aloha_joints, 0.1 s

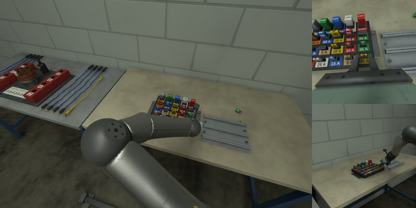R joints -80 59 -71 135 -44 -36 -87, 526 131 57, 70 0 -71, -1 -100 -1, 27. Torso joints 520. Base. Camera 10 173 689, 67 20 -71, 28 -96 0
[-1.402, 1.023, -1.238, 2.351, -0.772, -0.622, -1.525, 0.24, 0.520, 0.000, 0.000, 0.000]

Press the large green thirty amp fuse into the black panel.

[-1.402, 1.024, -1.238, 2.352, -0.771, -0.623, -1.526, 0.24, 0.520, 0.000, 0.000, 0.000]
